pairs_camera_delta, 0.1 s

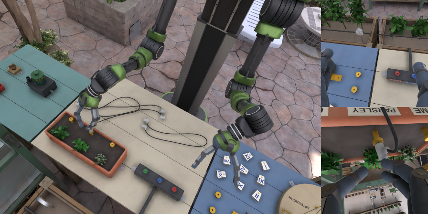R -331 80 915, -20 96 19, 96 23 -18, 20, tips 0 -19 145, 12 18 146, -12 18 146. L 193 231 730, -31 95 9, -92 -32 22, 126, tips 0 75 145, 12 -74 147, -12 -74 147. Base. Camera 1006, 14 -54 -83

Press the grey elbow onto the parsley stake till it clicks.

R: position x=-3 y=+5 z=+7 thumb thumb_x=+0 thumb_y=+0 thumb_z=+0 index index_x=+0 index_y=+1 index_z=+0 middle middle_x=+0 middle_y=+0 middle_z=+0 | L: position x=+0 y=+0 z=+0 | base forward=+0 left=+0 turn_left=+0.0
